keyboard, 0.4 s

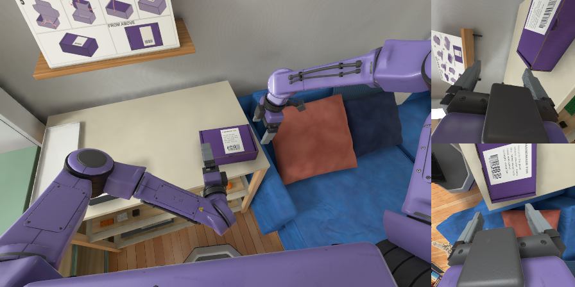R 166 576 435, -12 99 -1, -16 -1 99, 94. L -29 585 326, -19 14 97, 2 99 -14, 94. Base. Head -6 57. Camera 1520, 0 84 54, 100 0 0

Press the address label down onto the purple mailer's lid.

R> d37 r21 w1 j2
